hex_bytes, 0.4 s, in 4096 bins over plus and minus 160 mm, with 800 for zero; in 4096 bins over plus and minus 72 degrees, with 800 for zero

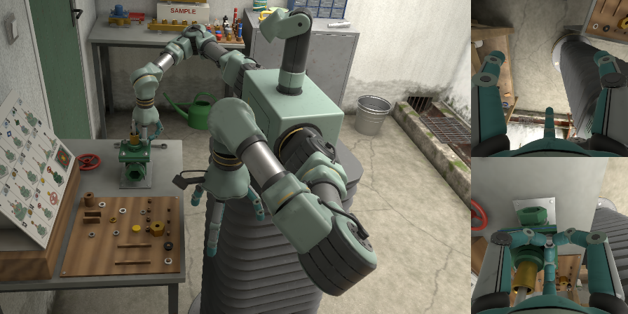R -250 853 1276, 0 100 -1, 89 0 -46, 12, tips 0 -14 131, 13 6 131, -12 7 131. L 25 601 627, 0 100 0, -73 0 68, 142, tips 0 82 147, 71 -41 147, -71 -41 147. Base. Camera 967, 5 57 82, 100 -9 0

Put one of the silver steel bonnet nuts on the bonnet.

7F57FC808800800800E478007A082888E84E84B77485384F800800800800800800000800800800800800800800800800800800800
